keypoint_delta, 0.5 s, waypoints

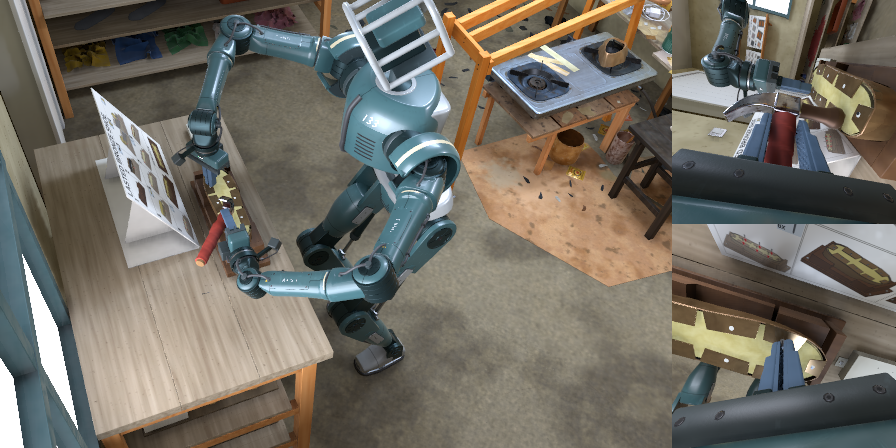R -250 1362 1270, 1 100 1, -81 1 59, 2. L -188 1308 1092, -40 1 92, 0 100 -1, 30. Base. Camera 1476, 5 77 64, 100 -7 0

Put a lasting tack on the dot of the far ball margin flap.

R500507501496499503504499497 L500502500501471500500532500 B500500500
